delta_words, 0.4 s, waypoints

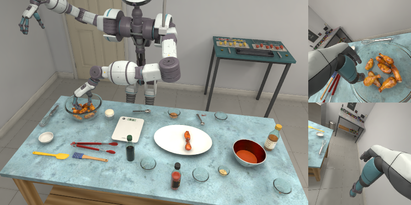R -861 611 1648, 0 100 -1, -54 -1 -84, 119, tips 21 -14 152, 30 130 154, 6 130 155. L -432 932 1173, -1 100 -1, 86 1 51, 42, tips 22 -29 153, 30 -90 154, 6 -91 154. Base. Camera 1060, 2 61 79, 100 -3 0

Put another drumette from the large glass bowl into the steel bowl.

R right 0 tipaway 0t500500500i500500500m500500500 L right 31 down 52 away 13 tipnear 1 ccw 2 open 4t499503500i500499501m500500501 B500500500
